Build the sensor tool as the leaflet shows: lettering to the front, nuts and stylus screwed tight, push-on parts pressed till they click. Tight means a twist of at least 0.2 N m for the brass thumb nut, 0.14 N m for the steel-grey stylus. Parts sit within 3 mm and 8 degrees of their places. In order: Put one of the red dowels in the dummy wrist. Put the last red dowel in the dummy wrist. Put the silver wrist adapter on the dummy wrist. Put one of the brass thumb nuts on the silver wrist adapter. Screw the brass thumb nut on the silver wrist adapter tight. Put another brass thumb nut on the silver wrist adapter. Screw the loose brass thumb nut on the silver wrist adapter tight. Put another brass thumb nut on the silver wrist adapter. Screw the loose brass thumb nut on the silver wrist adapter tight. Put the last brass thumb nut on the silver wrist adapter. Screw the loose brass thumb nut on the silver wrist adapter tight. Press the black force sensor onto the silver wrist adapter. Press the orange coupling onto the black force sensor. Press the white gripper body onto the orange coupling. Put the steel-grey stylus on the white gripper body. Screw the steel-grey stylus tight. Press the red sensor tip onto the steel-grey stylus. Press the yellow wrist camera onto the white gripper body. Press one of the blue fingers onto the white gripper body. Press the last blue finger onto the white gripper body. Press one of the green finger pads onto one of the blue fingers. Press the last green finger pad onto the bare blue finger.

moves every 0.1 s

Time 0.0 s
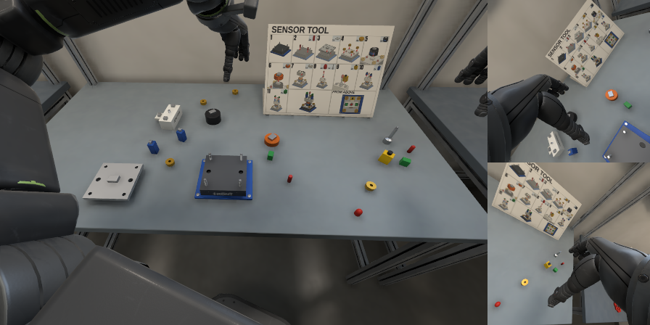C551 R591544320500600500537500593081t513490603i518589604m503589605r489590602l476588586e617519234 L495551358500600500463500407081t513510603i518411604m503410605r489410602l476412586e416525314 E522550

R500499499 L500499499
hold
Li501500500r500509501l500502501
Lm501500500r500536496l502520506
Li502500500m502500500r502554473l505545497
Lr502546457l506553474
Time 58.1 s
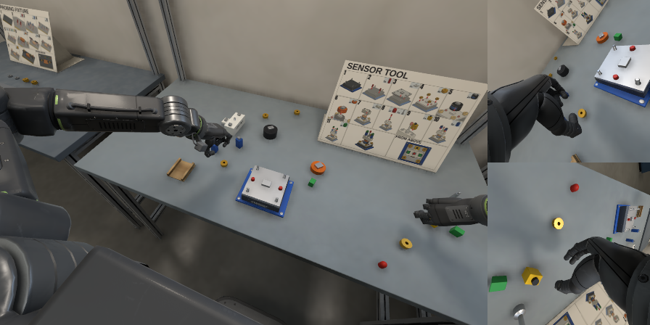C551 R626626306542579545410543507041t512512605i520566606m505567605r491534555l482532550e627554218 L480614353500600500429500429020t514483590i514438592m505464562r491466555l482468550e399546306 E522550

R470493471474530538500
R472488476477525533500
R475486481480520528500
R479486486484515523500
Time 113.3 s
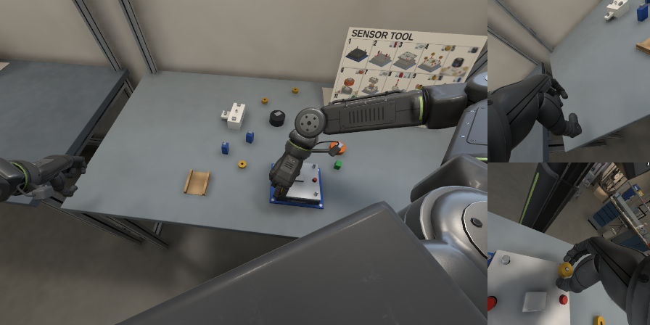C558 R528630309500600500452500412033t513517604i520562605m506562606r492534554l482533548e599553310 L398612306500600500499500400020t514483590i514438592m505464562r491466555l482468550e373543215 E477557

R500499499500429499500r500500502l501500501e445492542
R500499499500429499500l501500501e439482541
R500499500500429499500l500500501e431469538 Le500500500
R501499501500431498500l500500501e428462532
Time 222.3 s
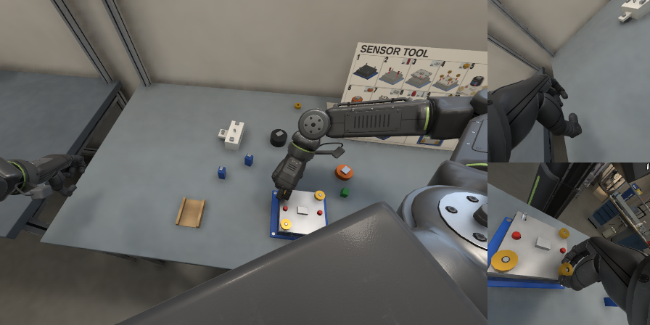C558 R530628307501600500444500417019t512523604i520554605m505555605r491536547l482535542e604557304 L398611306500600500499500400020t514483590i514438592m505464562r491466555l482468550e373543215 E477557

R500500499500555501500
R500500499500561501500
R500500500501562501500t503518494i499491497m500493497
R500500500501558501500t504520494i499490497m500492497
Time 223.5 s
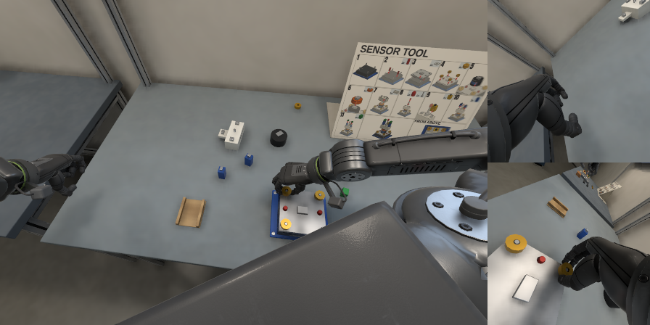C558 R529628307500600500404500528019t512523604i520554605m505555605r491536547l482535542e616551286 L398611306500600500499500400020t514483590i514438592m505464562r492466555l482468550e373543216 E477557

hold
Rt502515495i499492497m500493497
R501498499500499500500t501505499i500497499m500498499
Rt500499500i500501500m500501500
R501498499500497500500t500499500i500501500m500501500
R501499499500487500500t500498500i499502500m500502500
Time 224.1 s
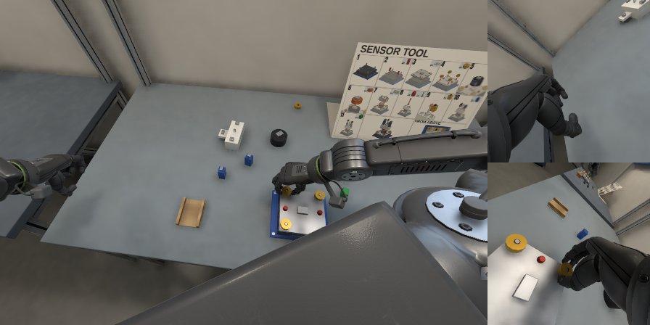C558 R530628307500600500404500527023t512521604i521556606m505557605r491536547l482535542e617551286 L398611306500600500499500400020t514483590i514438592m505464562r492466555l482468550e373543215 E477557

R501499499500475500500t500498500i499502500m500502500
R500500499500461500500t500495500i499506500m500505500r500499501l500500501
R500499500500451500500i500506500m500506500r500499504l501498502
R499499500500442501500m501504500r500499503l500499503
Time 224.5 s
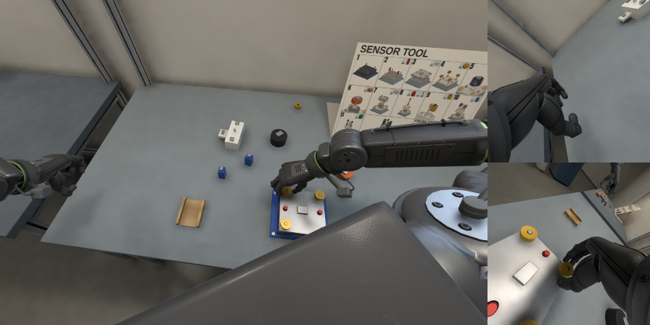C557 R530628307502600500400502494031t512518604i520561606m505561605r491535548l482535543e615552289 L398611306500600500499500400020t514483590i514438592m505464562r491466555l482468550e373543216 E477557

R499498499499435501500i500501500m501501500r500499506l501498504e477512538
R498498499499431501500l500499505
R499498499499429501500
R499498499499429500500r500500502
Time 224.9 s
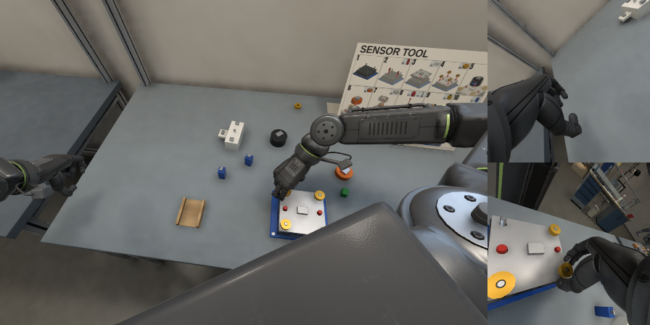C558 R530628307500600501422501438034t512516604i520563606m506563605r491534554l482533548e607556300 L398611306500600500499500400020t514483590i514438592m505464562r491466555l482468550e373543216 E477557

R500498499499429500500e454508547
R500499499500428500500r500500501l500500501e449497548
R500499500500428499500e443482549
R500499500501428499500e435468548
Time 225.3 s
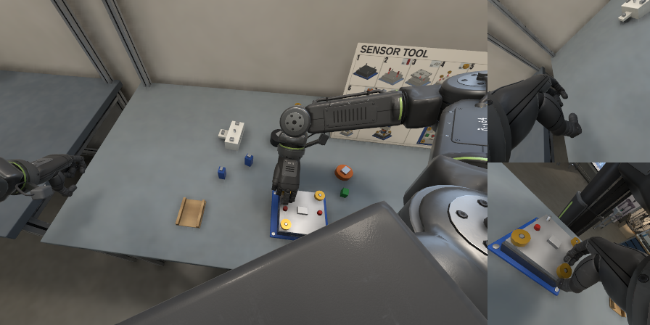C558 R529628306498600500497500400034t512516604i520562606m506562605r491534555l482532550e594557315 L398611306500600500499500400020t514483590i514438592m505464562r491466555l482468550e373543215 E477557

R501499501501430498500e431458543 Le500498501
R502499501501438498500e432455534
R503499501501449498500e440458524
R504498501501467498500
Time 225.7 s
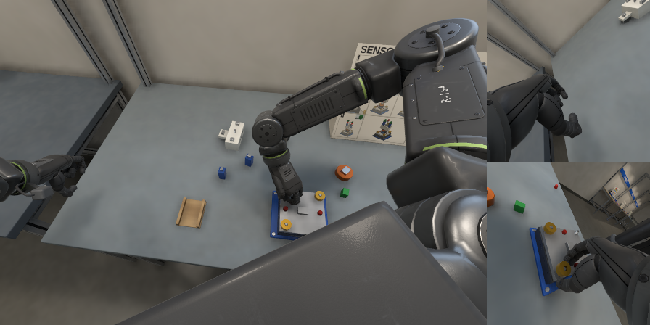C558 R529628306499600499562500421034t512516604i520562606m506562605r491534555l482532550e574544326 L398612305500600500499500400020t514483590i514438592m505464562r491466555l482468550e373543215 E477557

hold
R503499500500493499500
hold
R501500500
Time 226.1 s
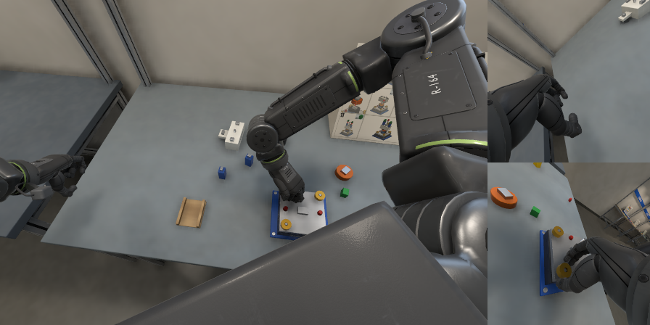C558 R530628307500600499573500432034t512516604i520562606m506562605r491534555l482532550e569541328 L398611305500600500499500400020t514483590i514438592m505464562r491466555l482468550e373543215 E477557

hold
Rt500503500i500496500m500497500
R501500500501501500500t500505500i500494500m500495500
R501500500501503500500i500494500m500495500
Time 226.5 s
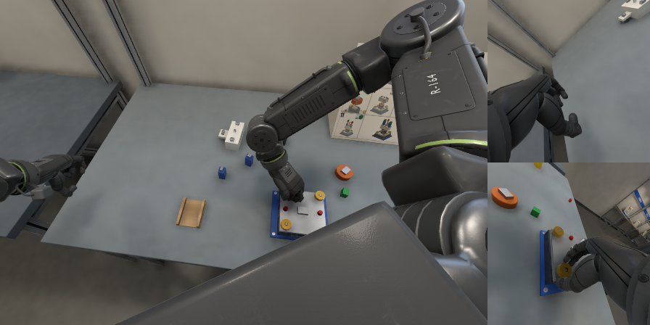C558 R530628307500600500573500432029t512518604i520559606m506560605r491534555l482532550e569541328 L398611306500600500499500400020t514483590i514438592m505464562r491466555l482468550e373543215 E477557

Rt500504500i500494500m500495500
R501500499500503500500t500504500i500494500m500495500
Rt500504500i500498500m500495500
R500500499500504500500t501507499i500496499m500497499
